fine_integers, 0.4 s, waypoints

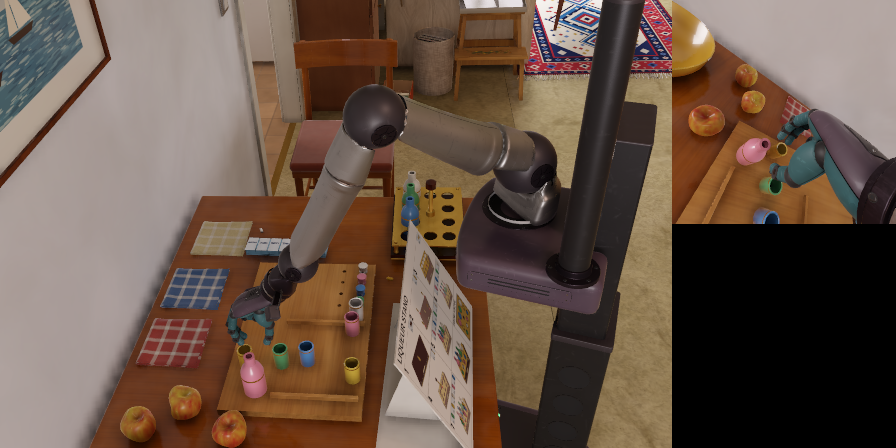R 529 291 159, 0 0 -100, 98 20 0, 38, tips 15 20 124, 24 74 125, 6 73 125, -10 40 66, -21 39 59. Base. Camera -72 1106 1200, 34 -72 -61, -92 -38 -7
52947,29082,15927,-19901,-24291,-2,3837,1530,1991,12433,2388,7354,12537,596,7303,12549,-956,3990,6575,-2106,3919,5928,0,0,0

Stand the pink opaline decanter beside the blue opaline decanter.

53485,31505,14293,-19829,-24347,15,3850,1540,2000,12434,2390,7352,12535,592,7297,12546,-962,4022,6502,-2170,3905,5923,7,2,1
